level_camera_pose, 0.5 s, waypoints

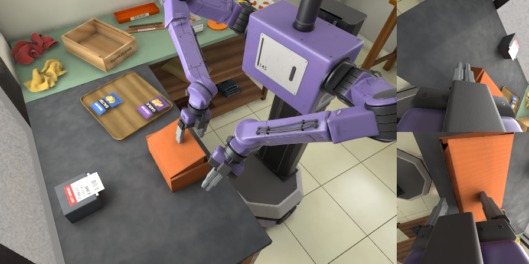R -32 818 633, -21 97 -12, -84 -24 -48, 80. L 27 785 418, -56 76 -33, -81 -41 42, 6. Base. Camera 934, 0 78 62, 100 0 0
R492704408479597488416476452080 L507696354444576467419459542006 B500500500

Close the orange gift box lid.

R491708408484598491415482451080 L501696353465591480406465504008
